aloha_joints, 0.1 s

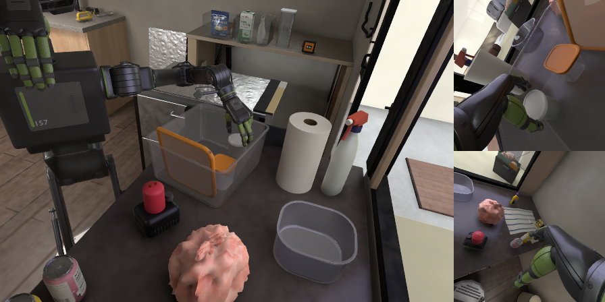R joints 149 10 -89 82 -69 97 -106, 358 35 444, 0 0 -100, 100 0 0, 96, tips 15 -12 123, 21 106 124, 4 106 125, -13 107 122, -28 104 102. L joints 113 128 -93 126 73 -72 5, 257 550 114, 2 17 -98, -98 -18 -5, 83, tips 15 2 125, 24 -95 126, 6 -96 125, -10 -41 65, -21 -40 59. Torso joints 446. Camera 999 99 676, -71 39 -59, 44 90 7
[1.979, 2.237, -1.627, 2.206, 1.282, -1.260, 0.091, 0.86, 0.015, 0.002, 0.125, 0.024, -0.095, 0.126, 0.006, -0.096, 0.125, -0.010, -0.041, 0.065, -0.021, -0.040, 0.059, 2.601, 0.177, -1.556, 1.439, -1.204, 1.698, -1.851, 1.00, 0.015, -0.012, 0.123, 0.021, 0.106, 0.124, 0.004, 0.106, 0.125, -0.013, 0.107, 0.122, -0.028, 0.104, 0.102, 0.446]

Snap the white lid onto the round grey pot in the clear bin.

[1.977, 2.175, -1.593, 2.078, 1.440, -1.314, 0.064, 0.86, 0.015, 0.002, 0.125, 0.024, -0.095, 0.126, 0.006, -0.096, 0.125, -0.010, -0.040, 0.065, -0.021, -0.040, 0.060, 2.601, 0.177, -1.556, 1.439, -1.204, 1.698, -1.851, 1.00, 0.015, -0.012, 0.123, 0.021, 0.106, 0.124, 0.004, 0.106, 0.125, -0.013, 0.107, 0.122, -0.028, 0.104, 0.102, 0.446]
